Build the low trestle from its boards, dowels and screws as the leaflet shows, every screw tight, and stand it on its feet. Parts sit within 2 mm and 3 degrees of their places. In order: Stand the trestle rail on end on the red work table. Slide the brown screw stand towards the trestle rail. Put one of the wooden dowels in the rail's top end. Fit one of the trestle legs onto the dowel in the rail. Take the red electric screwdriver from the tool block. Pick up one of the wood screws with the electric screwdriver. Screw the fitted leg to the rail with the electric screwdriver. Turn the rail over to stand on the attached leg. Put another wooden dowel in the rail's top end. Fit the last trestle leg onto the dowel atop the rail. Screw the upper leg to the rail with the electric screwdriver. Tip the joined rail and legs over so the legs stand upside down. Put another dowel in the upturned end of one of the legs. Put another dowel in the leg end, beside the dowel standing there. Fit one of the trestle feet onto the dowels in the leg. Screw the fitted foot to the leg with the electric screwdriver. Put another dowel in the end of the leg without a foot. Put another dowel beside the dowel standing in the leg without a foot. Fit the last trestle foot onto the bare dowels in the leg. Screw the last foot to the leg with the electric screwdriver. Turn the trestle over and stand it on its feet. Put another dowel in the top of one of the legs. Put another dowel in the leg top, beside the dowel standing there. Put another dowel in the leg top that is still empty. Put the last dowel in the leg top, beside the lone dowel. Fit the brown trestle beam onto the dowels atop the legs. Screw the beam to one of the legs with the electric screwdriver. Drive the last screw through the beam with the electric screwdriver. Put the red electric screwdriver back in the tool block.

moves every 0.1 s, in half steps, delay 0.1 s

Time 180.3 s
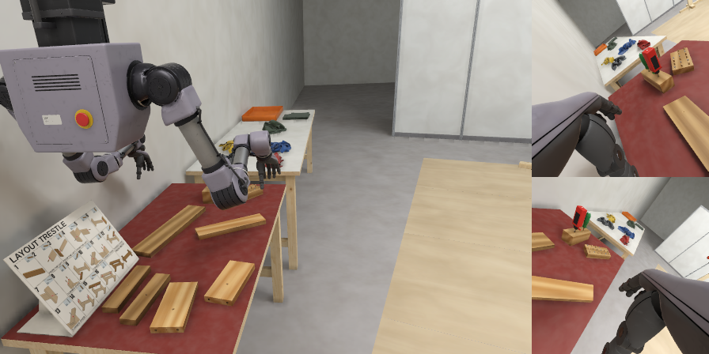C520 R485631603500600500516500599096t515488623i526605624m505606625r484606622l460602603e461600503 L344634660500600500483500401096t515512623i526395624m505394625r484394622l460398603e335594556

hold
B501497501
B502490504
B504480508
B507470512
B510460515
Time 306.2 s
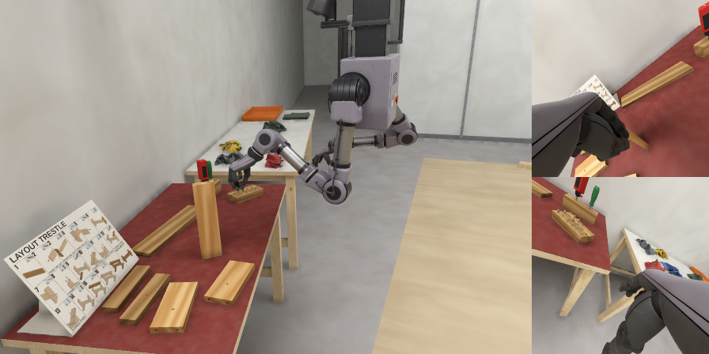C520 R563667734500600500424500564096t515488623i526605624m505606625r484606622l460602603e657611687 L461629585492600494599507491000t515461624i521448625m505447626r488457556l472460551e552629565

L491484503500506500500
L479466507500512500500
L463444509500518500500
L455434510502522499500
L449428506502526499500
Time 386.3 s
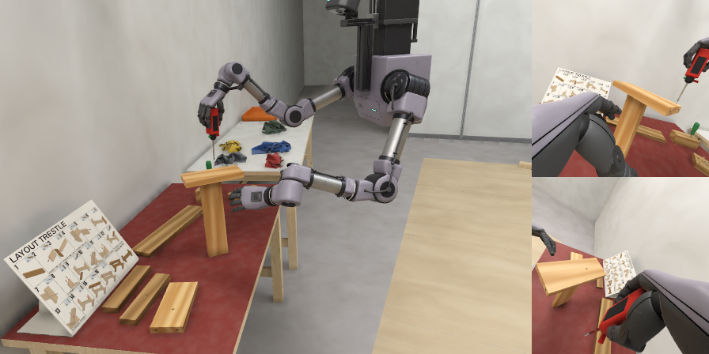C520 R436572624493600504434498424035t515523624i523573625m505573625r487572622l468567609e516572647 L471627553481551584598519511096t515512623i526394624m505394625r484393621l460398603e582618538

R506426417501476497500 L459538557533480499500
R515436412501474496500 L459536557533480499500
R521450410501474496500 L459536557533480499500
R523474415499476496500 L459538557534482500500
R520494427499480496500 L460538555532482499500
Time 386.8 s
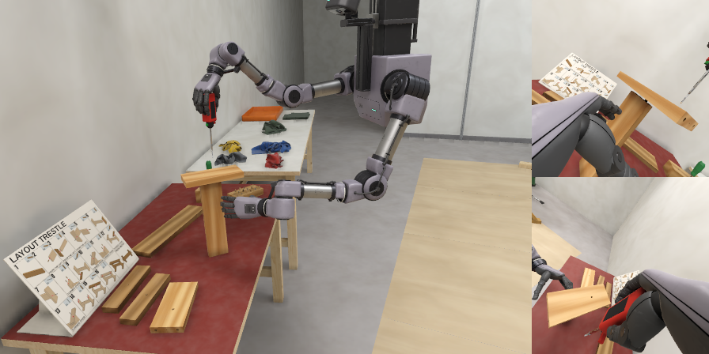C520 R438555603495600504453501412035t515523624i523573625m505573625r487572622l468567609e515550638 L460636568467524591594511531096t515512623i526394624m505394625r484393621l460398603e578620552

R516506445499486496500 L464534549529482498500
R509502467499492498500 L471526542525486498500
R503500486 L479520529517490500500
L485512518511494500500
L492506507
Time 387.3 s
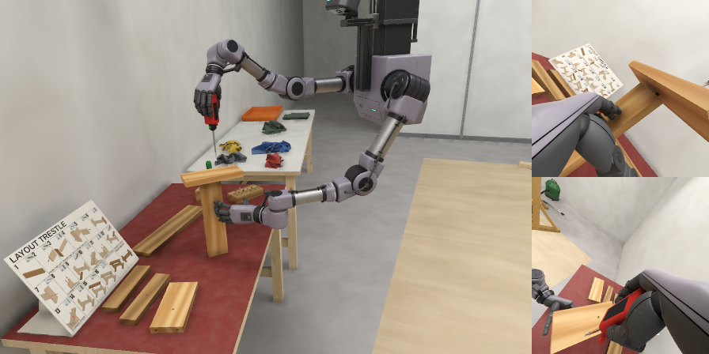C520 R442555590498600503463502407035t515523624i523573625m505573625r487572622l468567609e517543634 L451643580455502589589501545096t515512623i526394624m505394625r484393621l460398603e571618560

hold
hold
L500498500
R500498500500498500500
L500500500
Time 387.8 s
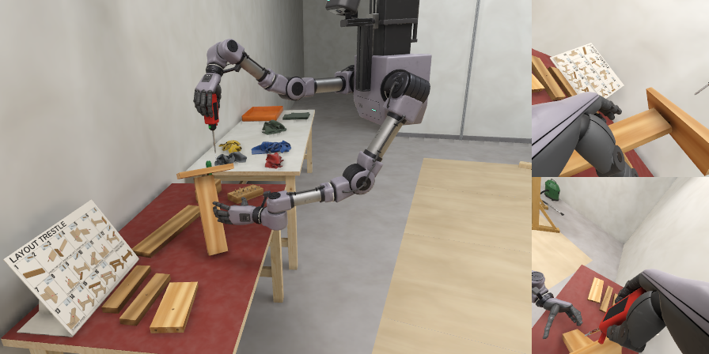C520 R442555590498600503463502407035t515523624i523573625m505573625r487572622l468567609e517543634 L450643581454500589589500546096t515512623i526394624m505394625r484393621l460398603e570618561

R500498500500500500500
hold
hold
hold
R497496499
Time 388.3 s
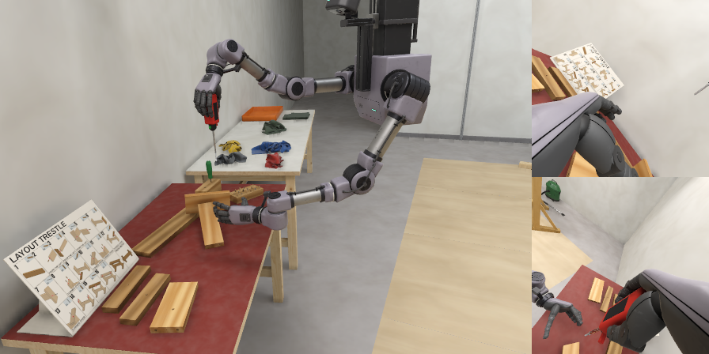C520 R442556590498600503463502407035t515523624i523573625m505573625r487572622l468567609e517543634 L450643581454500589589500546096t515512623i526394624m505394625r484393621l460398603e570618561

L498500501
hold
L498498501
hold
hold
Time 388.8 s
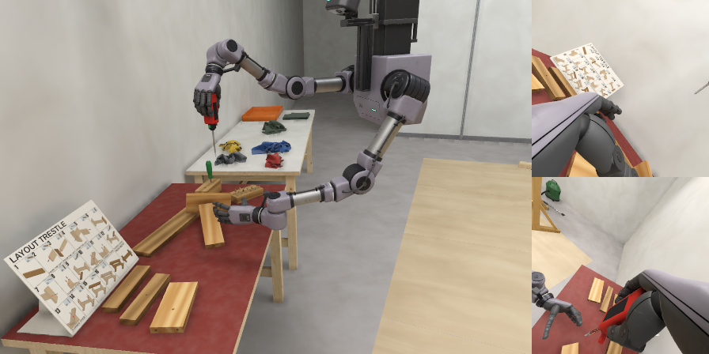C520 R442555590498600503463502407035t515523624i523573625m505573625r487572622l468567609e517543634 L450643581454500589589500546096t515512623i526394624m505394625r484393621l460398603e570618561

hold
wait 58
L504502488494498496500
L510502475488494490500
L518502462481492483500
L522502454477490478500
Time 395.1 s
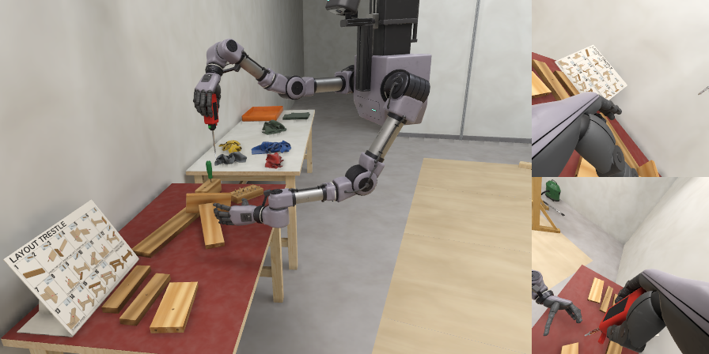C520 R442555590498600503463502407035t515523624i523573625m505573625r487572622l468567609e517543634 L452644577452508588588498548096t515512623i526394624m505394625r484393621l460398603e572619561

L523502447472490476500
L525502444470490477500
L524502443470488477500
L523504445472488474500
L523504447472488474500
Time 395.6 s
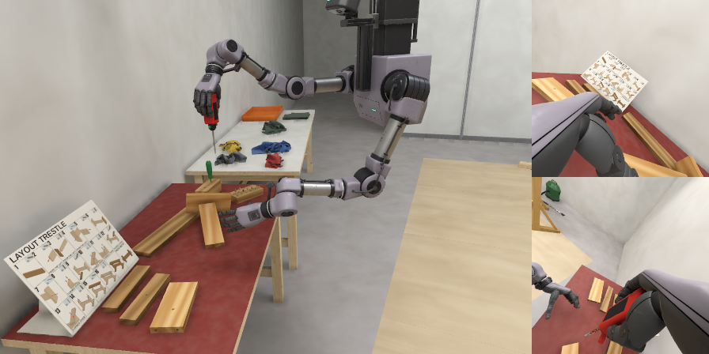C520 R442555590498600503463502407035t515523624i523573625m505573625r487572622l468567609e517543634 L458646563449538577582493557096t515512623i526394624m505394625r484393621l460398603e580623564

L523504447472490474500
L523506445470490475500
L522506443470490475500
L521504446470490475500
L522504448472490474500
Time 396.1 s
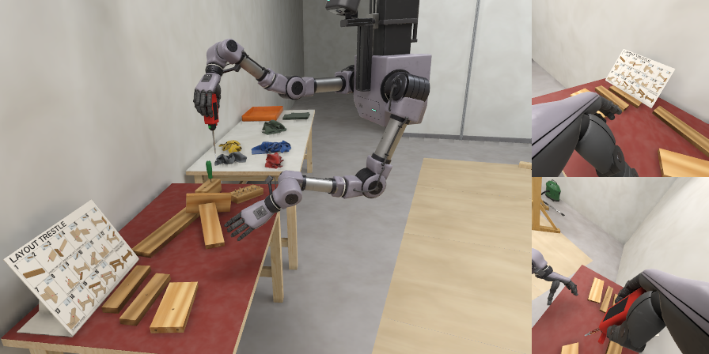C520 R442555590498600503463502407035t515523624i523573625m505573625r487572622l468567609e517543634 L464648548455567559574491567096t515512623i526394624m505394625r484393621l460398603e581623564

L522506448472490474500
L522508448472490474500
L522508448470490475500
L520508448470490475500
L520508448470490475500
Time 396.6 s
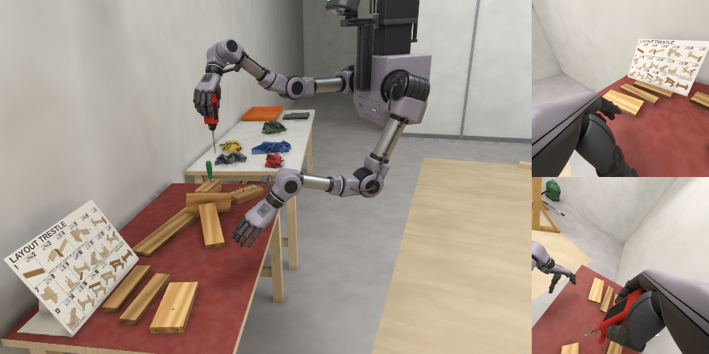C520 R442555590498600503463502407035t515523624i523573625m505573625r487572622l468567609e517543634 L471650533467588535565494575096t515512623i526394624m505394625r484393621l460398603e579622563

L520508448472490474500
L519508453474490475500
L516506460478492480500
L511504471484494485500
L505502483490498491500
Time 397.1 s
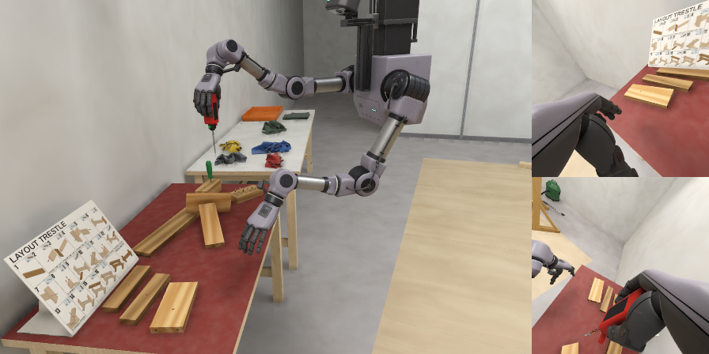C520 R442555590498600503463502407035t515523624i523573625m505573625r487572622l468567609e517543634 L476652521484598513558499581096t515512623i526394624m505394625r484393621l460398603e574620562

L501502491494498496500
L501502497
hold
hold
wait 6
B501500498
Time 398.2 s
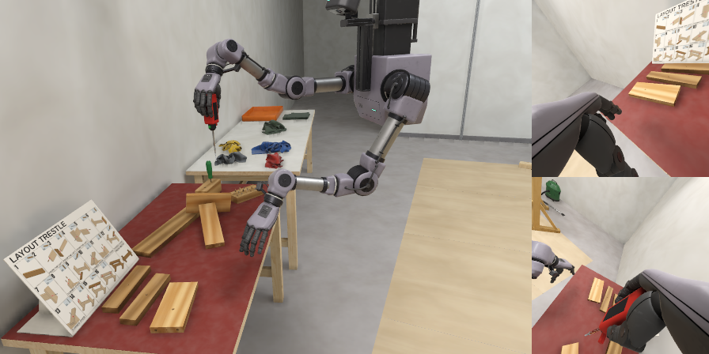C520 R442555590498600503463502407035t515523624i523573625m505573625r487572622l468567609e517543634 L477653519486599509557500582096t515512623i526394624m505394625r484393621l460398603e573619562

B503499486
B507498469
B511496451
B513495442
B514495438
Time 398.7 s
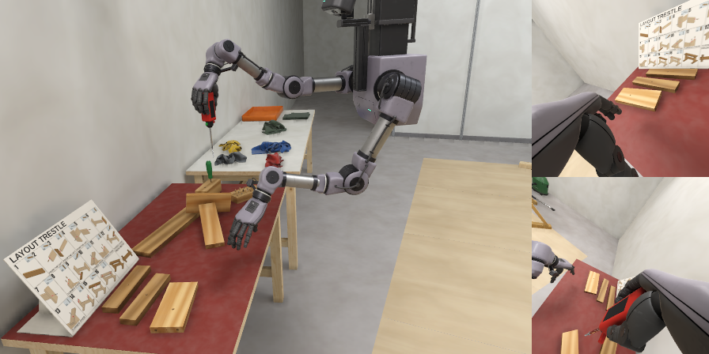C520 R436555607498600503454502411035t515523624i523573625m505573625r487572622l468567609e515543642 L464652533487599510565500576096t515512623i526394624m505394625r484393621l460398603e566619565

B512496445
B508498461
B504499480
B503500487
B506499478
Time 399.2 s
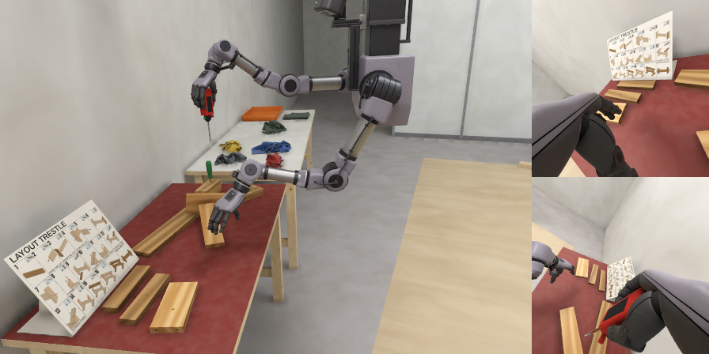C520 R431555634499600503442502419035t515523624i523573625m505573625r487572622l468567609e514543659 L447653557489599512575500566096t515512623i526394624m505394625r484393621l460398603e551619574

B510499459
B513499445
B514499440
B513499444
R500498500 B510499456
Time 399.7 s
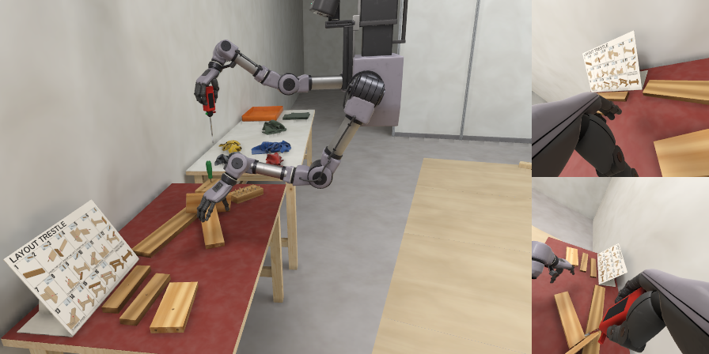C520 R429555664499600504429502430035t515523624i523573625m505573625r487572622l468567609e515543672 L432652584491599514585500553096t515512623i526394624m505394625r484393621l460398603e540619584

B506499474
Rt506545479i498474492r499493498 B503500486
B504501482
B508502465
Rr499494499 B513502448
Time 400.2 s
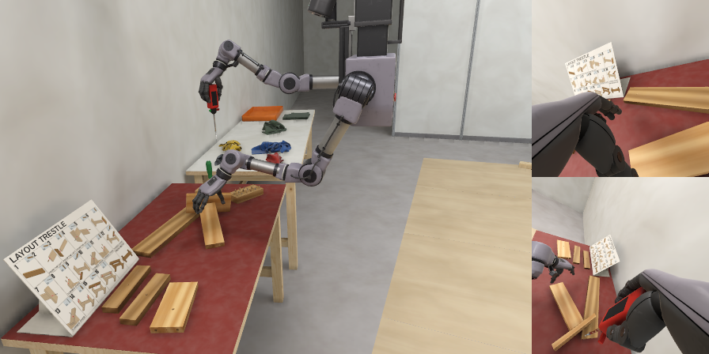C520 R430555680500600503423502437035t516523624i523573626m505573625r487572622l468567609e517543682 L426653601493599514590500544096t515512623i526394624m505394625r484393621l460398603e532619591

B515502439
B514502440
B511502451
Rr499493499 B508501466
B504500485
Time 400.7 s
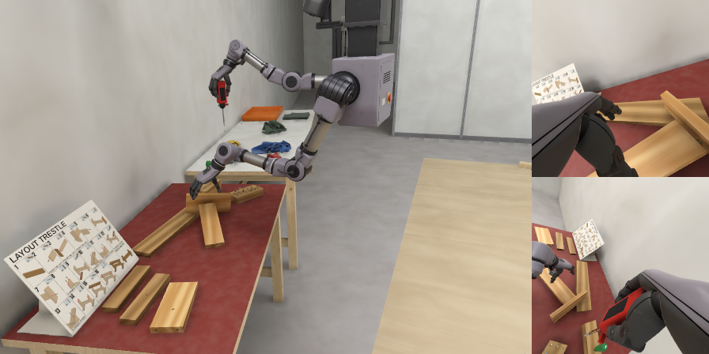C520 R437555713500600504412502453035t516523624i523573626m505573625r487572622l468567609e522543697 L418653636495599515597500526096t515512623i526394624m505394625r484393621l460398603e520619605

hold
Rr500493498
hold
hold
hold
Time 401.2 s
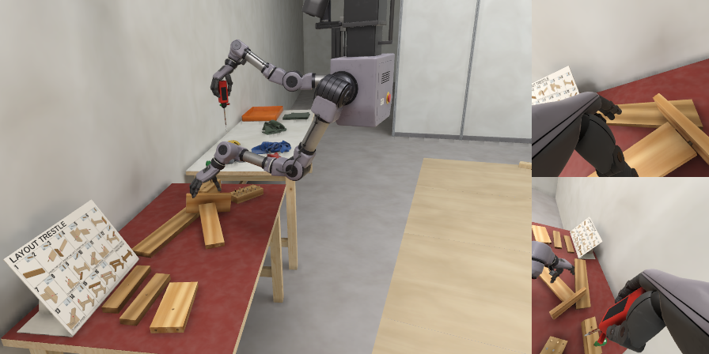C520 R438555715500600504411502454035t516523624i523573626m505573625r487572622l468567609e523543699 L417653638496599516597500525096t515512623i526394624m505394625r484393621l460398603e518619607

hold
hold
hold
hold
hold
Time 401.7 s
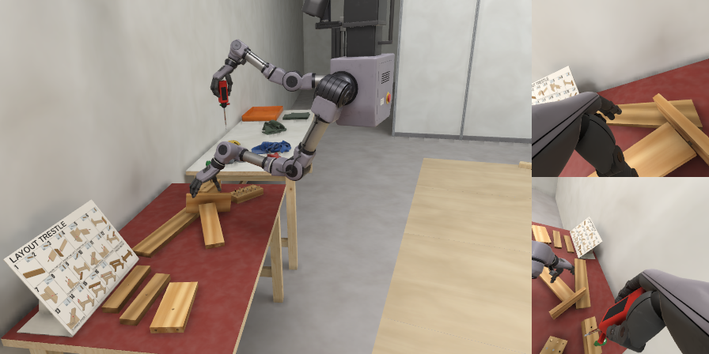C520 R438555715500600504411502454035t516523624i523573626m505573625r487572622l468567609e523543699 L417653639496599516597500525096t515512623i526394624m505394625r484393621l460398603e518619607

R500508500e500508500 L500510500e500510500
R500524500e500524500 L500526500e500526500
R500542500e500540500 L500542500e500540500
R500548500e500548500 L500550500e500544500
R500548500e500548500 L498550501e500544500
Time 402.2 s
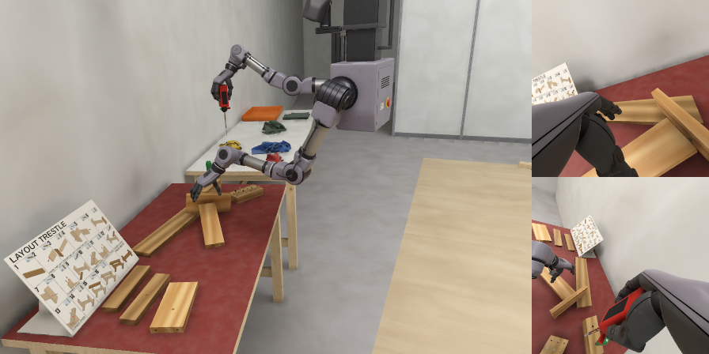C520 R438562715500600504411502454035t516523624i523573626m505573625r487572622l468567609e523548699 L418659639496599516597500525096t515512623i526394624m505394625r484393621l460398603e519624607

R500538500e500540500 L500542500e500544500
R500526500e501528502 L500528500e498540501
hold
hold
hold
